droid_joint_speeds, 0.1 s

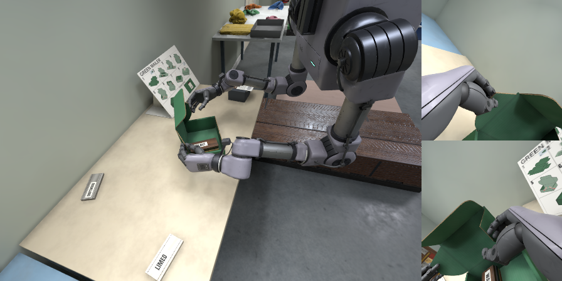R joints -11 9 119 59 -43 33, 477 -139 181, 27 93 -25, 96 -27 0, 32, tips 15 23 124, 23 70 125, 5 70 125, -13 70 121, -33 71 109. L joints -15 -9 118 45 -31 33, 491 116 183, 52 -84 -13, -85 -53 0, 0, tips 15 -41 124, 21 -54 126, 5 -52 125, -11 -50 121, -28 -49 109. Torso joints 494. Base. Camera 335 651 714, 8 -72 -68, -100 -4 -7

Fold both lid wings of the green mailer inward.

[-0.08, -0.18, 0.09, -0.20, -0.02, 0.00, 0.67, 0.000, 0.000, 0.000, 0.000, 0.000, 0.000, 0.000, 0.000, 0.000, 0.000, 0.000, 0.000, 0.000, 0.000, 0.000, 0.10, -0.04, -0.09, -0.15, 0.03, 0.07, 1.00, 0.000, 0.000, 0.000, 0.000, 0.000, 0.000, 0.000, 0.000, 0.000, 0.000, 0.000, 0.000, 0.000, 0.000, 0.000, 0.000, 0.000, 0.000, 0.00]
